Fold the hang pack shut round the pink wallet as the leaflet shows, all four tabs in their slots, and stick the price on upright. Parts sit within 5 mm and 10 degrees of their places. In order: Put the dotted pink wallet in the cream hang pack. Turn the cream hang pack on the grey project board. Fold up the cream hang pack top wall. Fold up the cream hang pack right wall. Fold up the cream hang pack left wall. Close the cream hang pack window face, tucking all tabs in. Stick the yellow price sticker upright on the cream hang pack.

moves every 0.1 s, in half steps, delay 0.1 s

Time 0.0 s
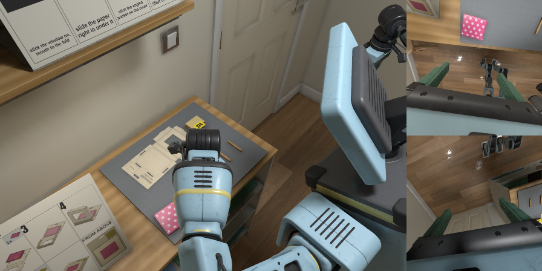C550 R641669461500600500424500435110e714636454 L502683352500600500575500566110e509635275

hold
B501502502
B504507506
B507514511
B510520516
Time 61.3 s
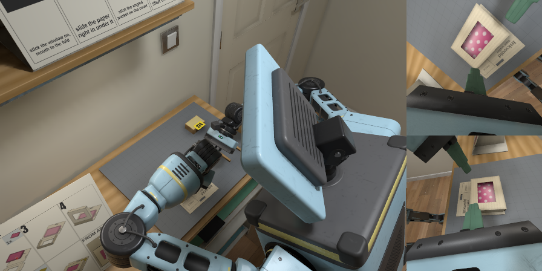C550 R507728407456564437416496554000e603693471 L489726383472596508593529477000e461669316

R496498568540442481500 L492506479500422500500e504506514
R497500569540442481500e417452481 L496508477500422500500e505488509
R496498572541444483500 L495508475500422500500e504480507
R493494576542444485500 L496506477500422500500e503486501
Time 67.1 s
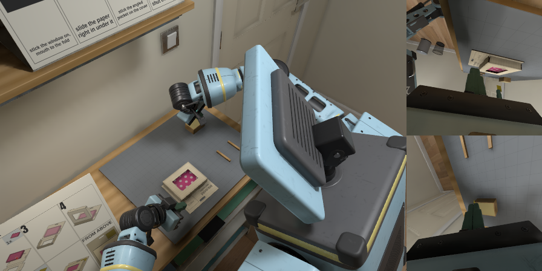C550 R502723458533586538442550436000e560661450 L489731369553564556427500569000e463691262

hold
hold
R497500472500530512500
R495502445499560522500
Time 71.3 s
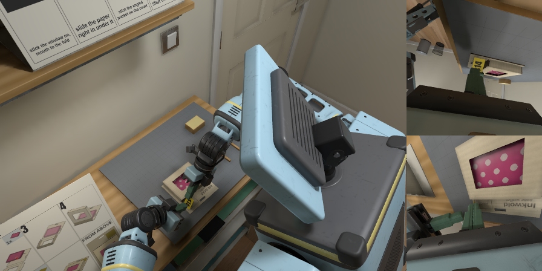C550 R493736378465587464560550563000e563670454 L489734370553564556427500569000e463692263

R508512509e510502508 L517520518
R512518512e510508508 L517522518
R511520510 L515522517
R507520508 L512522512
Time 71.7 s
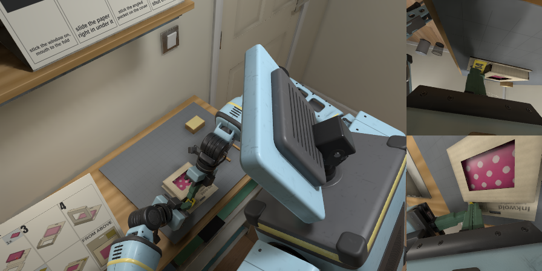C550 R494740380465587464560550562000e564671455 L493739374553564556427500569000e463694266

R506516506 L506520506
R503508505 L502518503
L501518502
L501516502
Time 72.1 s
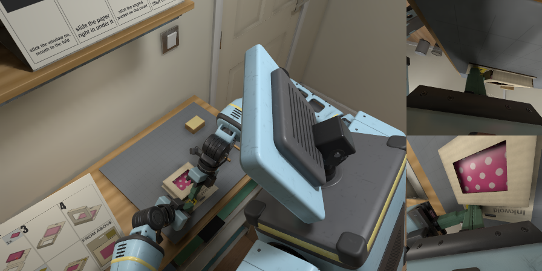C550 R495742381465587464560550562000e565673456 L494743375553564556427500569000e463697269

R498500501 L503518501
L502518499
hold
hold
R498500501500500500515
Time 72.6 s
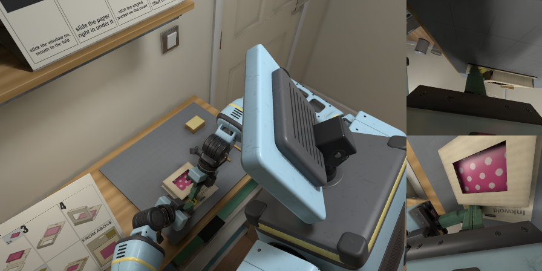C550 R495742381465587464560550562000e565673456 L494743376553563557427499569000e463698269

hold
hold
hold
hold
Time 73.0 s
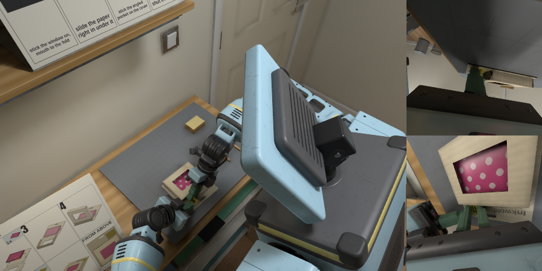C550 R495742381465587464560550562015e565673456 L494743376553563557427499569000e463698269

hold
R502500503
R504500507
R508498509
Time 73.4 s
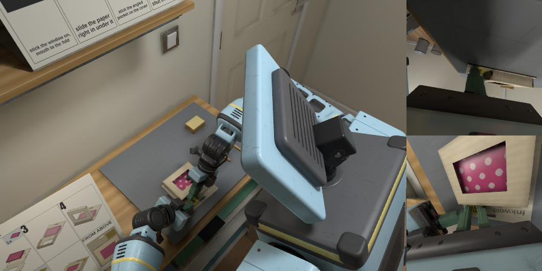C550 R496742381465587464560550562015e565673457 L494743376553563557427499569000e463698269

R511498510
R515494517
R518486522 L501516497
R529464529 L500502496
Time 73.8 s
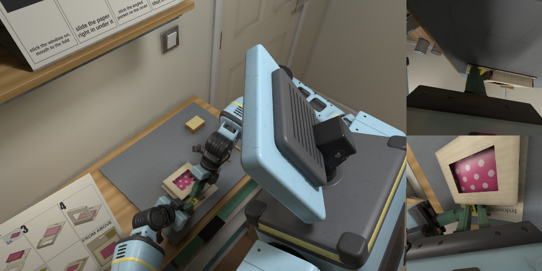C550 R498741384465587465560550562015e568673459 L494743376553563557427499569000e463698269

R538446538500500500540e556464532 L501488497
R545436545500500500540e565456532 L502486515
R545434545499500498540 L504494530
R540430541497500499527 L503512524
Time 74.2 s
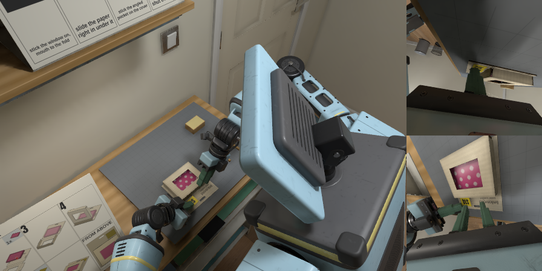C550 R507730393465587465560550563041e583664466 L494741378553564556427500569000e462697272

R534432534 L501518509
R520456518 L500514500
L499506498
L499498498
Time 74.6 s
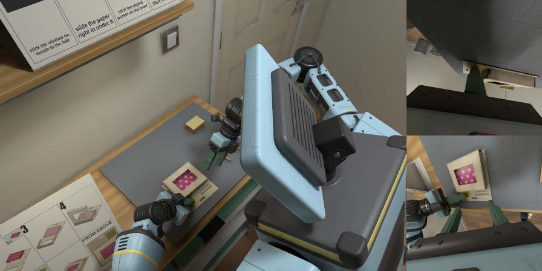C550 R513718399465586464560550562061e591661469 L495743380553564556427499569000e462698273

L501490502
L512488512
L520494518
L515508514
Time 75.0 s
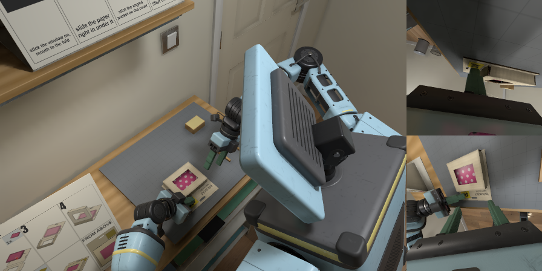C550 R512718399465587464560550562061e591661469 L495742381553564556427500569000e462698274

L506518506
L500516500
L499506498
L501492497
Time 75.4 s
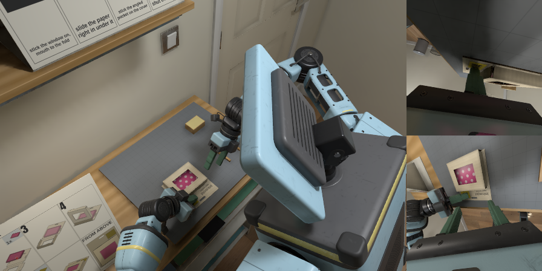C550 R513718399465587464560550562061e591661469 L497743383553564556427499569000e462699276

R500500500 L498474497
L489446490e493468488
L478426478500502500540
L467422464500502500540
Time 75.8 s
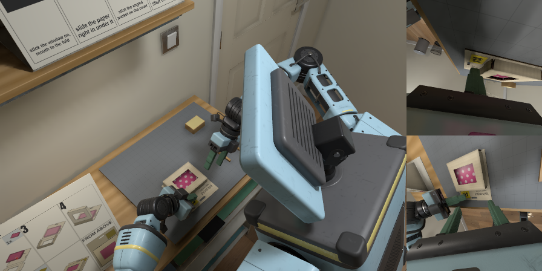C550 R513718399465587464560550562061e591661469 L496735381552564556427500569000e461694273

L459428457500500500540
L465444465500500500538
L478460478
L492480491
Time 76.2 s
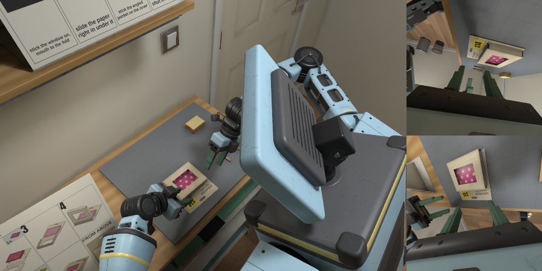C550 R513718399465587464560550562061e591661469 L489721373553564556428500569058e461688266

L498494497
L500500500
hold
hold
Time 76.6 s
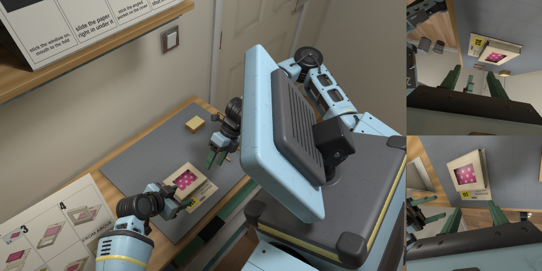C550 R513718399465587464560550562061e591661469 L488719373553564556428500569060e462688265

hold
hold
hold
hold
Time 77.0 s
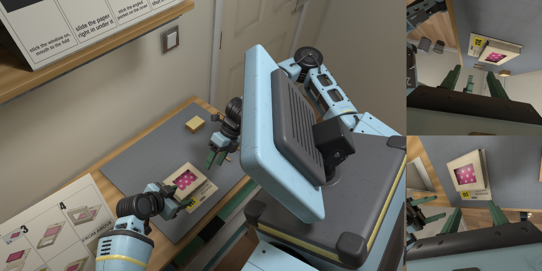C550 R513718399465587464560550562061e591661469 L488719373553564555428500569060e461688265

hold
hold
hold
hold
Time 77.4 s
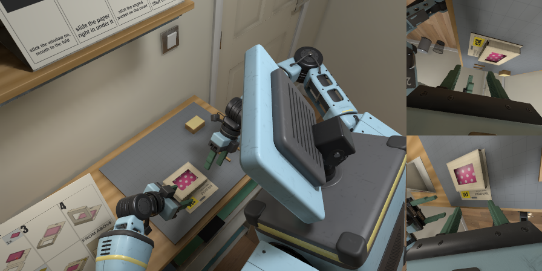C550 R513718399465587464560550562061e591661469 L488719373553564555428500569060e461688265

done
